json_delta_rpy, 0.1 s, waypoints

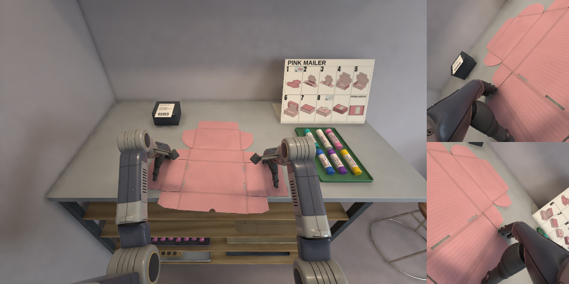R 568 -211 868, -6 -11 -99, 99 11 -7, 96, tips 15 -12 123, 21 106 124, 5 108 125, -13 107 122, -28 104 102. L 594 197 868, -5 12 -99, -97 24 7, 96, tips 15 12 123, 21 -106 124, 4 -108 125, -13 -107 122, -28 -104 102. Base. Head 0 42. Camera 117 1 1428, 74 0 -67, 0 -100 0

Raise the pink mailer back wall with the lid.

{"right": {"position": {"x": -14.3, "y": -18.1, "z": -1.6}, "rotation": {"roll": 0.0, "pitch": 0.8, "yaw": -0.1}, "thumb": {"thumb_x": 0.0, "thumb_y": 0.1, "thumb_z": 0.0}, "index": {"index_x": 0.0, "index_y": -0.3, "index_z": 0.1}, "middle": {"middle_x": 0.0, "middle_y": -4.0, "middle_z": 1.0}, "ring": {"ring_x": 0.0, "ring_y": -0.1, "ring_z": 0.0}}, "left": {"position": {"x": -13.3, "y": -18.1, "z": -2.6}, "rotation": {"roll": 0.0, "pitch": 1.0, "yaw": -0.3}, "index": {"index_x": 0.5, "index_y": 0.2, "index_z": 0.1}, "middle": {"middle_x": 1.5, "middle_y": 3.1, "middle_z": 0.9}}, "base": {"forward": 0.2, "left": 0.0, "turn_left": 0.0}, "head": {"pan": 0.1, "tilt": 0.1}}
